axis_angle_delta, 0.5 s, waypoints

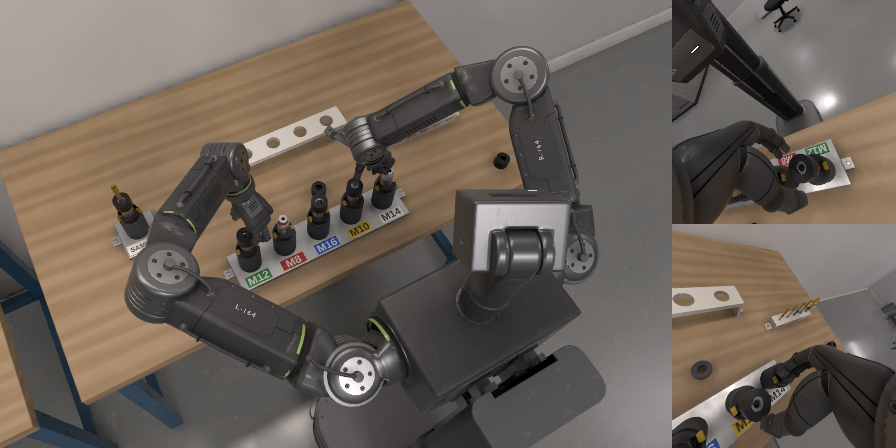R 462 -65 187, -10 26 -96, 34 -90 -28, 49, tips 13 8 105, 20 70 106, 5 70 106, -8 35 49, -18 34 45. L 464 219 186, 27 10 -96, 89 34 28, 50, tips 13 -8 105, 20 -71 106, 6 -70 105, -9 -35 49, -19 -34 44. Base. Camera -79 367 1284, 38 -26 -89, -48 -87 5

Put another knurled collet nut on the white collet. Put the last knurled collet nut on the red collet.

right position: -1.4 -13.6 1.5; rotation: -0.10 -0.08 0.99 38.8; gripper: 5.4; thumb: 0.0 -0.2 0.0; index: 0.0 0.2 0.0; middle: 0.0 0.3 0.0; ring: 0.0 -0.1 0.6; little: 0.0 -0.1 0.3
left position: 3.6 -8.2 3.5; rotation: -0.13 0.26 0.96 16.5; gripper: 5.4; thumb: 0.0 0.2 0.0; index: 0.0 -0.2 0.0; middle: 0.0 -0.2 0.0; ring: 0.0 0.1 0.6; little: 0.0 0.1 0.3
base: 0.0 0.0 0.0
